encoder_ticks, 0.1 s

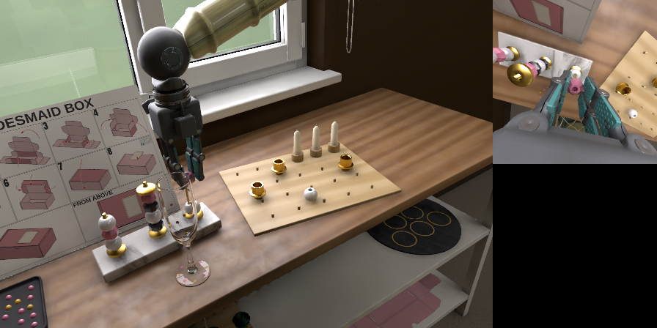R joints 106 21 66 97 103 71 -94, 736 39 902, 0 0 -100, -27 -96 0, 25. Torso joints 614. Camera 207 423 1286, 59 -62 -51, -75 -65 -8
3255,2290,2797,3157,3223,2851,982,25,614

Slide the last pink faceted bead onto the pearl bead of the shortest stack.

3255,2290,2796,3157,3222,2850,982,14,614
